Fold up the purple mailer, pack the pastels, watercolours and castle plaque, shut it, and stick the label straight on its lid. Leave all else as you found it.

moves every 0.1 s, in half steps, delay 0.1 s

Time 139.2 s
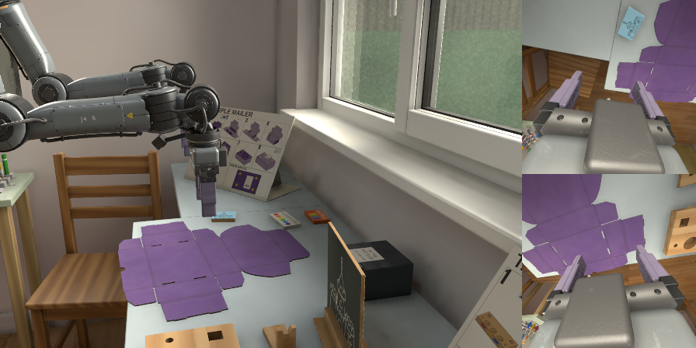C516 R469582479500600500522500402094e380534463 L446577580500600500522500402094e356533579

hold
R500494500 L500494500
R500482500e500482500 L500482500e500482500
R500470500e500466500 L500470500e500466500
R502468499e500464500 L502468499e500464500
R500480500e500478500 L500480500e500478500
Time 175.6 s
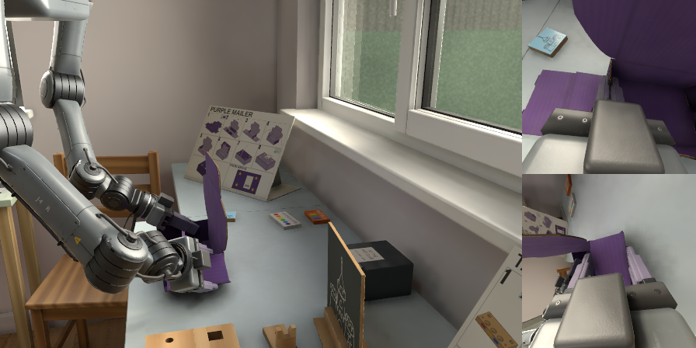C516 R470613470534554577516578439075e390532432 L456617531583553519523499403006e367530562

hold
R501496502502502499500
R497480516503506495500
R493464530503512491500
R488462540502514489500
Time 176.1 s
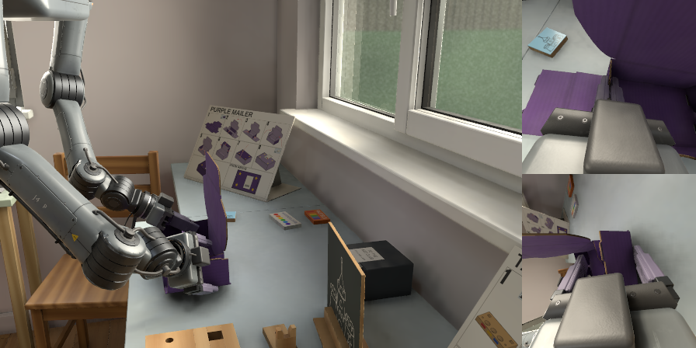C516 R470610472538552577516578439086e383533436 L456617531583553520523500403006e367530562

R487470544502514489500
R489480544503512491500
R493488540504508492500e473494545
R496494525503504497500
R499498511
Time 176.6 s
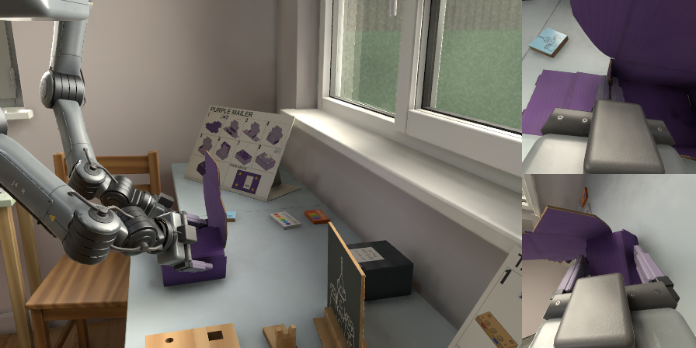C516 R467605481549547573516578439086e373531446 L456617531583552520523500403006e367530562

hold
hold
R501502497516500503500
R501502491528500508476
R501500489521498506500
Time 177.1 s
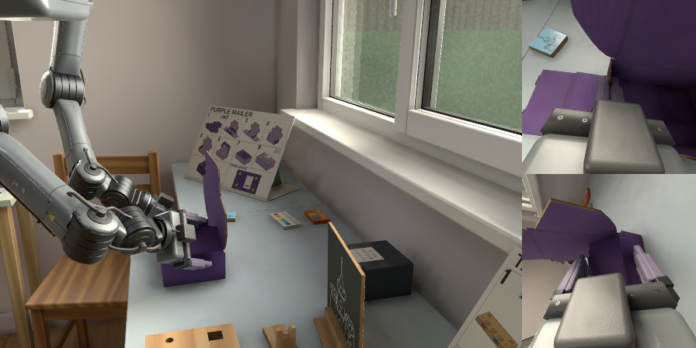C516 R467605482549542576514582445086e377532444 L456617531583553519523500403006e367530562

hold
hold
R501500502
hold
R501502502498500501488
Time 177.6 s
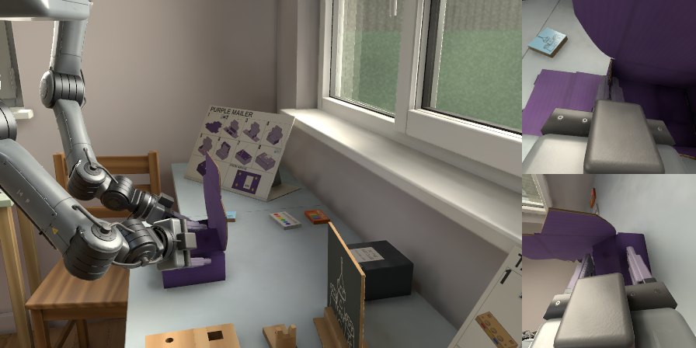C516 R467605481548538579513586450062e379532443 L456617531583553519523500403006e367530562

R499506503486500496500
R498512507472500492500
R498516507465500491500
R500516506466500493500
R501510504479500494500
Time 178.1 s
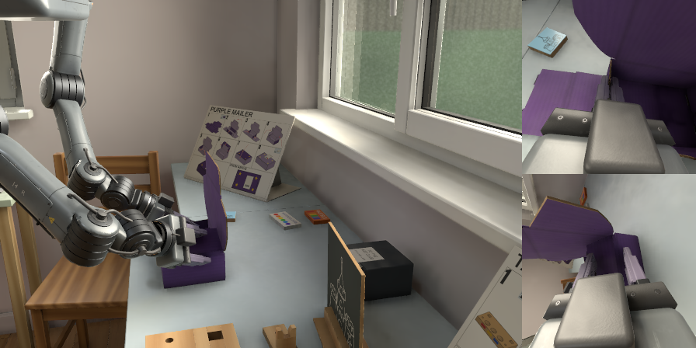C516 R466607481551551569517573434051e370531448 L456617531583552520523500403006e368530562

hold
hold
hold
hold
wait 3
R503504501484500495490
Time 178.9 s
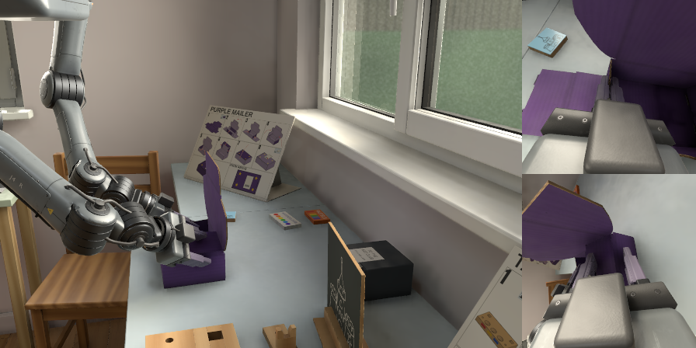C516 R466608482551554566519568429051e370530449 L456617531583552519523500403006e367530562

R501508502468500492500
R497510505461500492500
R498510501461500490500
R501514502461500490500e465486516
R499518504461500492500e472488510
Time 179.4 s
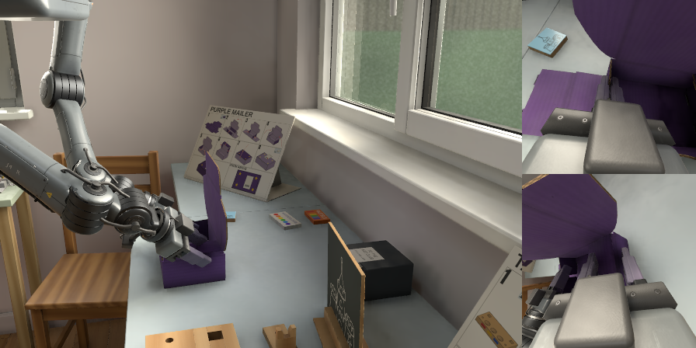C516 R466610482556567548523543413041e360527456 L456617531583552519523499403006e368530562

R499524504461500492500e481492506
R499532504463500489497e491496497
R498538501463500489500e501500502
R498538501463500491490e509500514
R501528496477500495462
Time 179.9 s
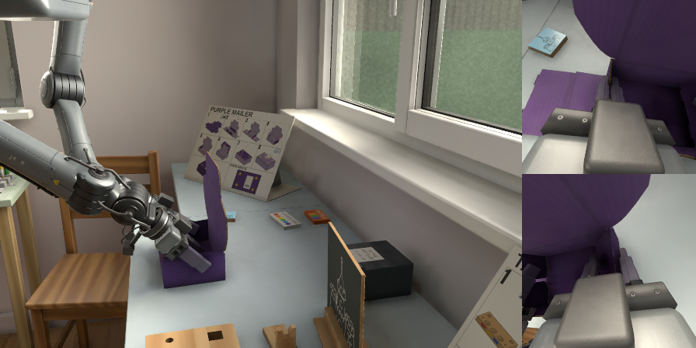C516 R466618483563574523526507404032e359526457 L456617531583552519523500403006e367530562

R501518497491500499500
R501516497
R501516496
R501514497
R501510497
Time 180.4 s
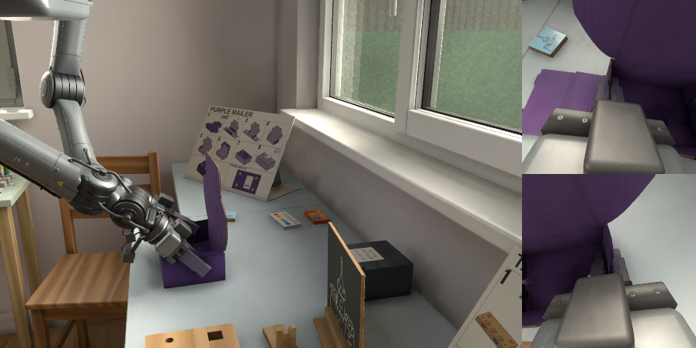C516 R467620481564574519527502404016e359526456 L456617531583552520523499403006e368530562

hold
hold
R500508500
hold
hold
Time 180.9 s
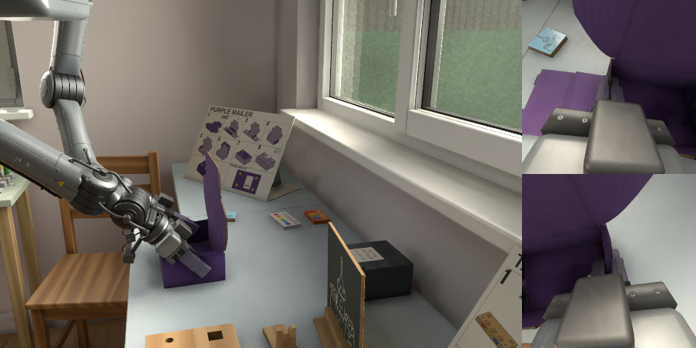C516 R467620480564575518526501403014e359526456 L456617531583552519523499403006e368530562

hold
hold
hold
hold
hold
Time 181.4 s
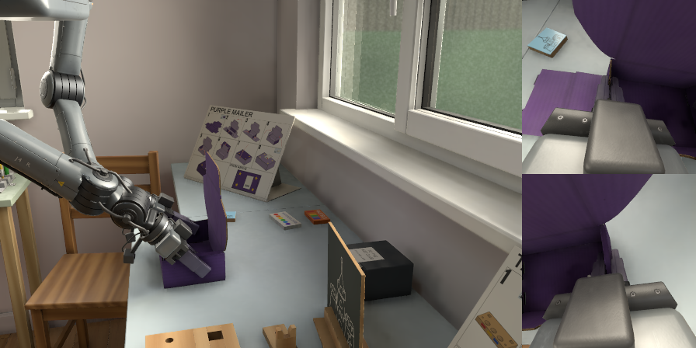C516 R467620480564575517526500403013e359526456 L456617531583552519523500403006e368530562

hold
hold
R501510502500500500508 L504510505500500500508
R500516500 L506510504500500500510
R500530500 L506508500502500499508
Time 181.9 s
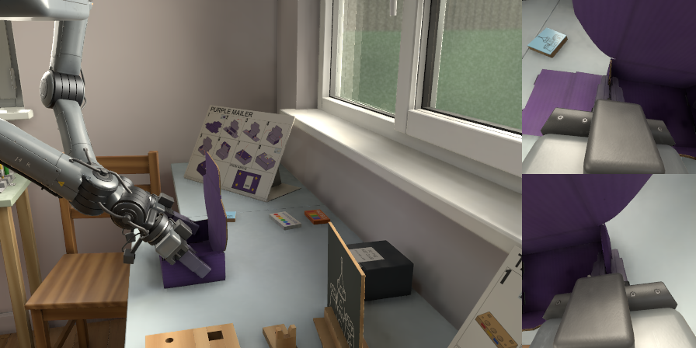C516 R467620480564575517526500403012e359526456 L456617531583552519523499403006e368530562

R500542500 L507506496
R500534500500500500508 L508504493
hold
hold
R503524501 L502504506500500500500
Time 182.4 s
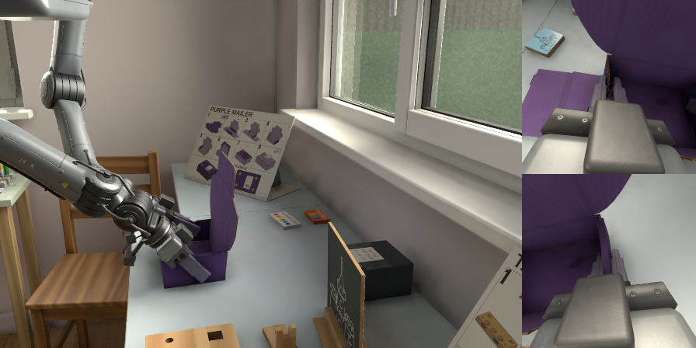C516 R467623480562577516525499403014e361527457 L457617529583552520523500403014e368531560

hold
hold
L486464503
L472432503501500502486
L464450518498500513500
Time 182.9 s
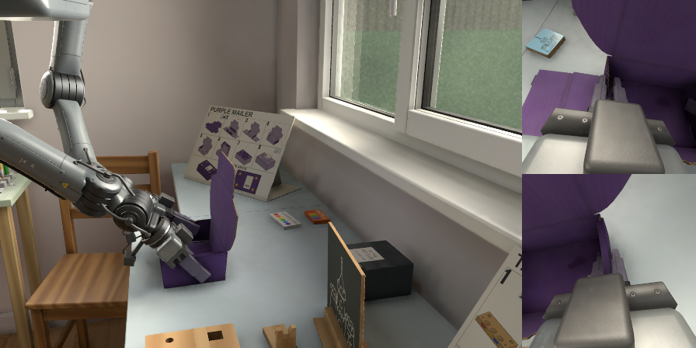C516 R467623480562577516525499403014e361527457 L455612529583553520523500403014e363529565

L470482537494500525500e470488563
L474498549493500530500e478488566
L474502549492500532500e481486561
L479506549492500532500e489486554
L486512551494500532500e496488552
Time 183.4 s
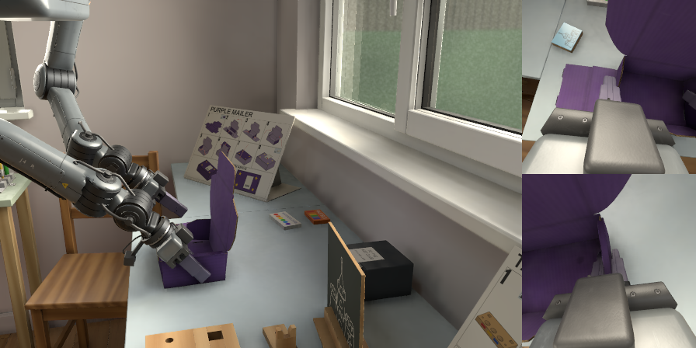C516 R467623480562577515525499403014e361527457 L446608539567573516524499403000e356525582

L494518551492500532500
L498520549492500532500
L500522551493500534500
L500522551493498534500
L500522551492498532500
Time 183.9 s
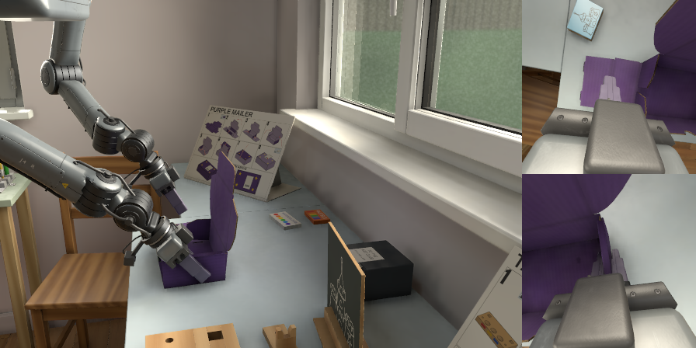C516 R467623480562577515525499403014e361527457 L445613552541591510524499403000e358523592

L500524549492500532500
L500526549492500532500
L501526548492500532500
L501530546493500534500
L499532540494502532500
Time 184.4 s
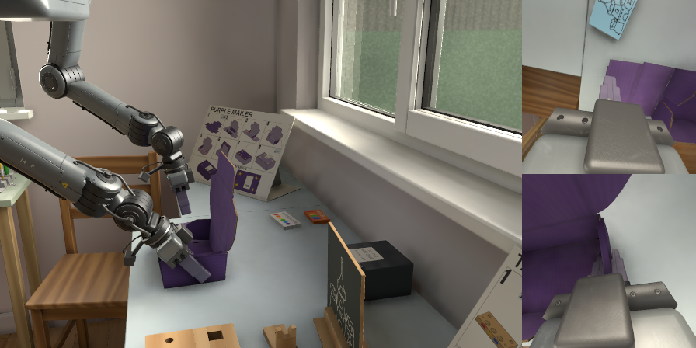C516 R467623480562577515525499403014e361527457 L445619565515599504525500403000e359525586

L499532522496502518500
L501530502
L502520489
L504508482500500500500
L505500484
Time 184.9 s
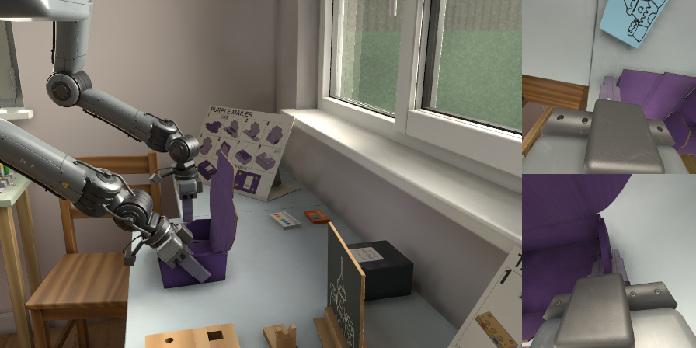C516 R467623480562577515525499403014e361527457 L445627569500600500525500403000e366529579

L504498488499500498500
L503490491497500491500
L504482488494500481540
L503472484485500475540
L505464477477500470540e444480491
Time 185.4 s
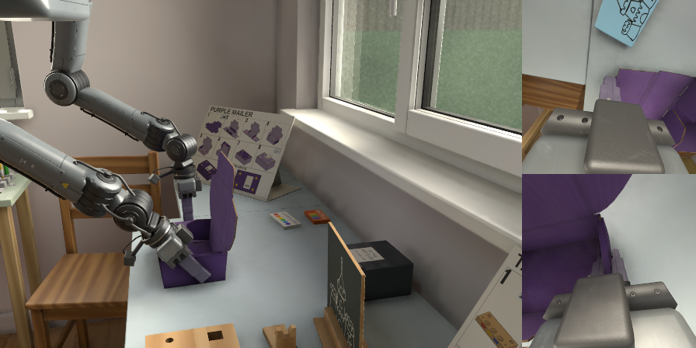C516 R467623480562577515525499403014e361527457 L446625567508600498525496403000e361528579

L507456464475498468540
L511454450473496469540
L514476430469496470540
L513502439470496472536
L511496456472494474500
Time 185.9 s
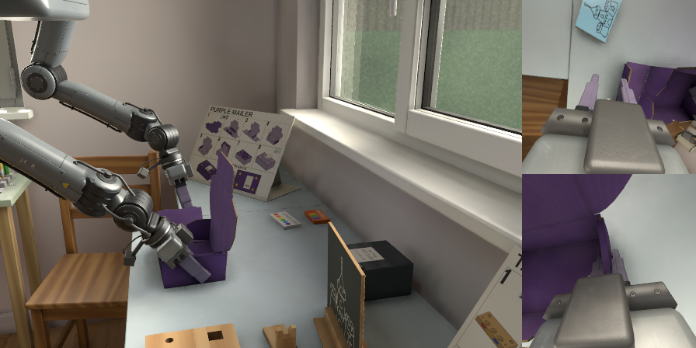C516 R467623480562577515525499403014e361527457 L448616557535590476524467409052e350524574

L509484459472492474500
L507490464470490474500
L505502471471490476500
L505506471473490477500
L506508473474490479500
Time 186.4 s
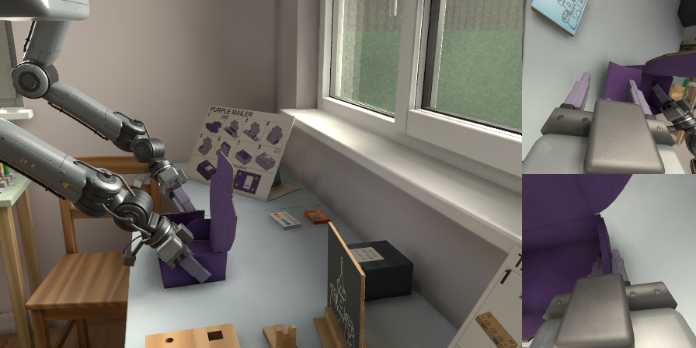C516 R467623480562577515525499403014e361527457 L450615547558570459520439423066e348523569

L503506484483492487500
hold
hold
L501508496486502496500
L501512491472502492482
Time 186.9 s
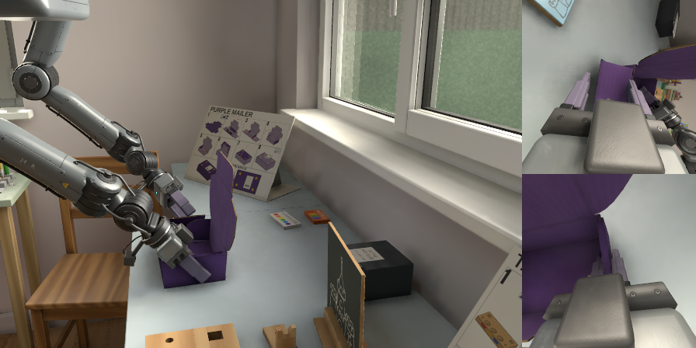C516 R467623480562577515525499403014e361527457 L451616545566561456518430431066e349523568

L501508497479500494500
hold
hold
hold
hold
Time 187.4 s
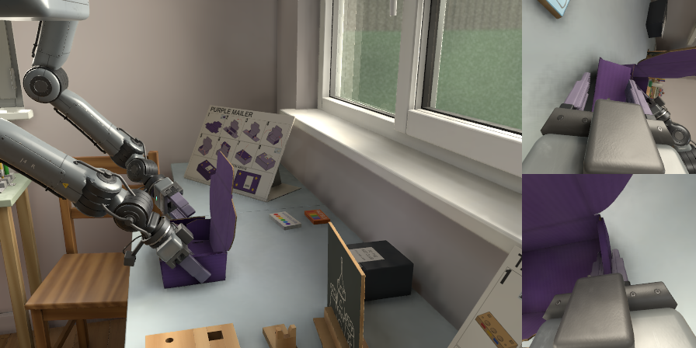C516 R467623480562577515525499403014e361527457 L451617543568552448515421441066e354526571

hold
hold
hold
hold
R503522501504498492490 L502480487503494497500
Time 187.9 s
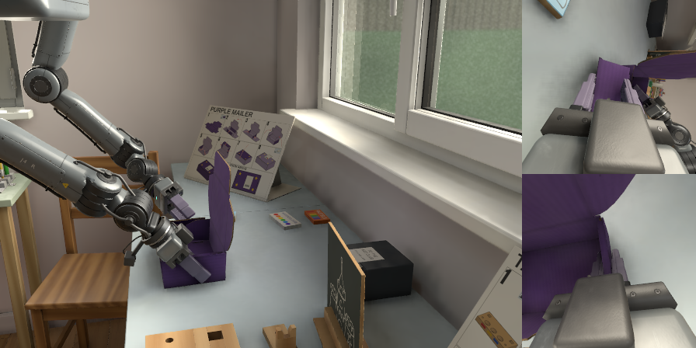C516 R467623480562577515525499403014e361527457 L451617544568552448515421441048e354526571

L504462473508486491500
L506462462511484490500
L509468457516486492500
L510480454520488496500
L511492456523492499492e487486449
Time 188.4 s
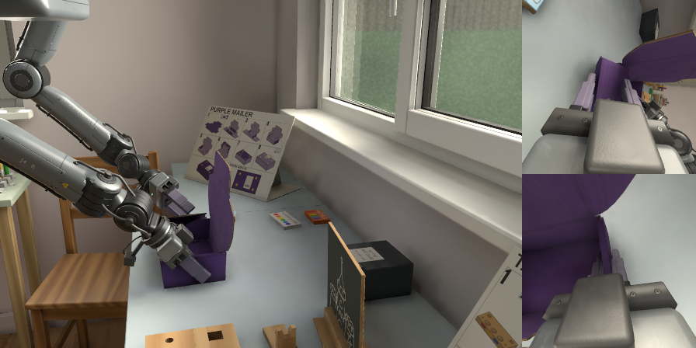C516 R467623480562577515525499403013e361527457 L452609535576552461517426435048e345520555

L509500470530496502500e488490477
L504504482536500507500e491494497
L501508491537500509500e496496499
L501510497537500509500e501500497
L499514498539500510500e508506493
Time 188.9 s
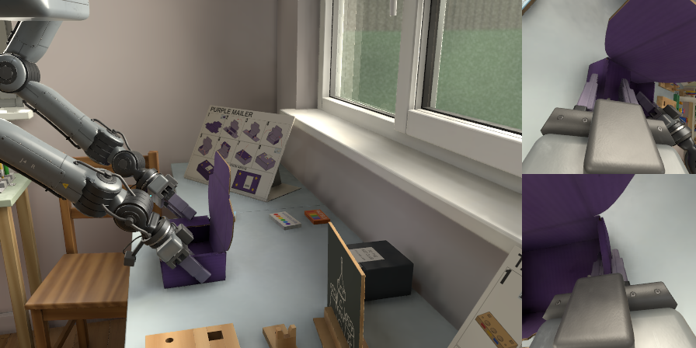C516 R467623480562577515525499403013e361527457 L454610529574564481522450416041e343519552

R503522501503498491517 L501518497539500510500e518510490
L501526496537500511500e530516494
L499532498537498511500e544524498
L500538500539498510500e551524489
R503518501 L501538502537500509490e553522482
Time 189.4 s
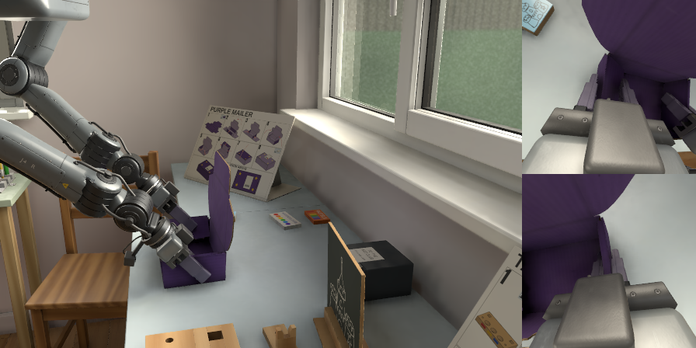C516 R467623480562577515525500403023e361527457 L454616528568573506525485404041e352523551

R501508504 L499528509523500507460e537514490
R502500506 L497516516
R502498506 L495508516
R499492504 L494506519
R494456502 L495504516
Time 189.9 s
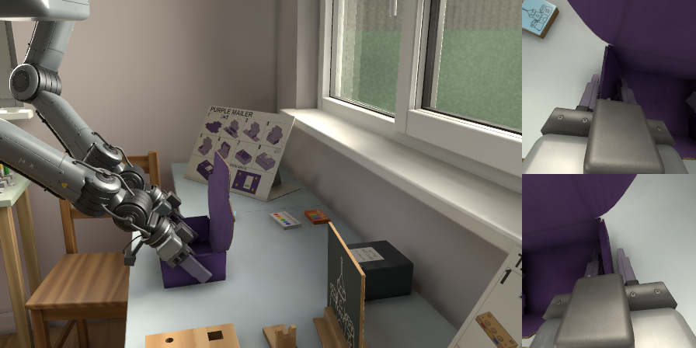C516 R467622480563576516526499403030e360527457 L454621529564575516526499403026e356525550

R491418497 L498502507503500497500
R490420484 L500502506
R492442477
R496470482
R500490494500502500500
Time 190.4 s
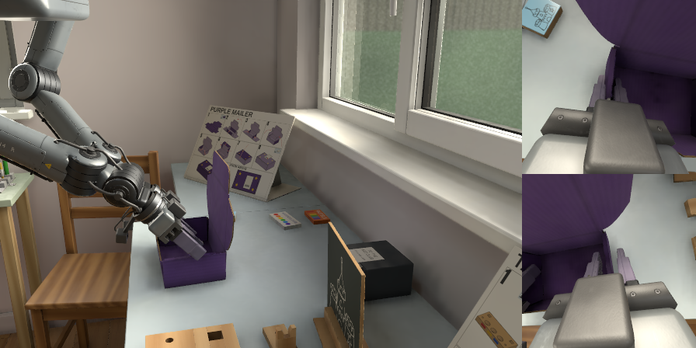C516 R464605477564575517526500403030e350522455 L453621530565575515525498403016e355525551

hold
hold
R499502498
hold
R497502499
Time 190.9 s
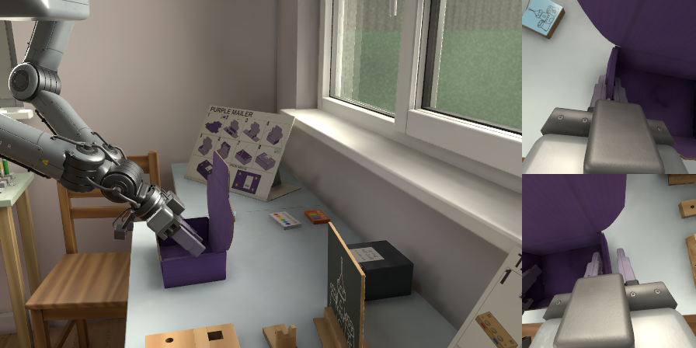C516 R465605477564575516525500403030e350522455 L453621531565574517526499403014e356525550

R497502499
R499502498
hold
hold
hold
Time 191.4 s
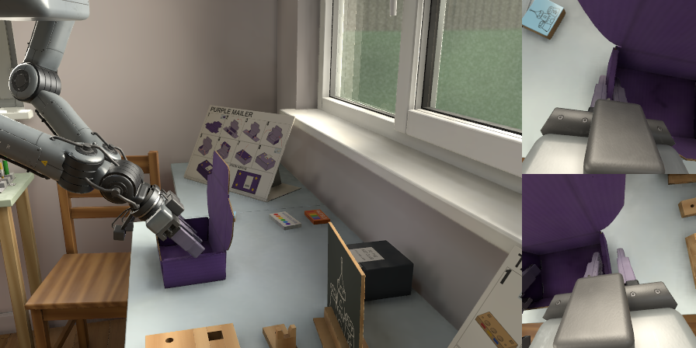C516 R464605477564575516525500403030e349522455 L453621531565574517526500403013e356525550

hold
hold
R499506492 L502506499498500501508
R499514485 L502512499
R500524487 L500524500
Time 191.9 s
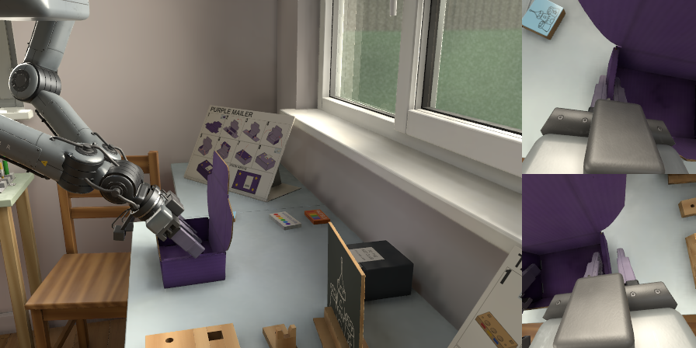C516 R464606475564575516525500403030e350522454 L453621531565574517526500403012e356525550

R501528497 L500538500
R501522497 L500540500
L503532501501502497508
hold
hold
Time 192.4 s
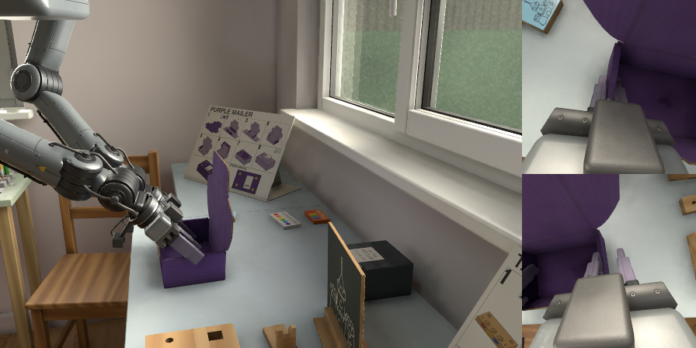C516 R464608475565574518525501403030e350523453 L453623531561577517526500403014e357525549

hold
hold
hold
R503482491499486496500 L505512503502502489490
R509448482501472491536 L505506503
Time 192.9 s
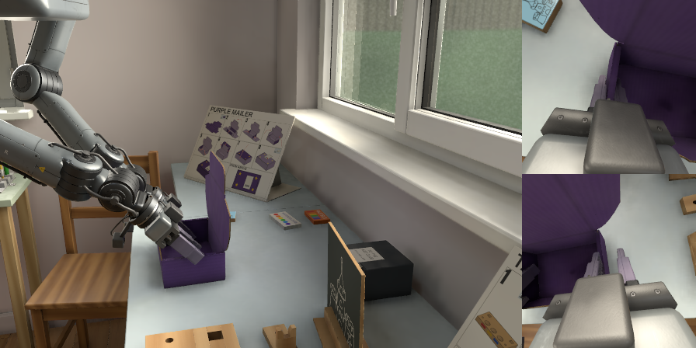C516 R464608475565574519527502404030e350523451 L453623531561578516526500403014e357526550

R530440464504470488500 L507504502
R552460453505472490500
R565472442505474490500 L505506503
R565474442505474490500
R566478452507474489500
